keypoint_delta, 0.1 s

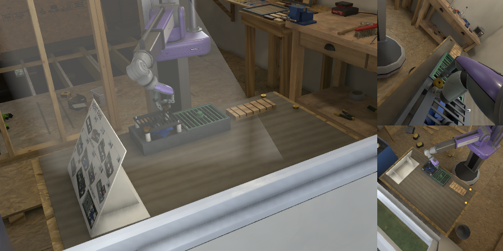R -154 751 1559, 0 100 0, 86 0 51, 8, tips 17 28 121, 16 67 123, 6 36 86, -9 31 78, -18 32 70. Base. Camera 870, -3 48 88, 100 7 0

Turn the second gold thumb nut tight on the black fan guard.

R499502499508500505495500497t503535482i507462484m500498496r500499496l501499496 B500500500
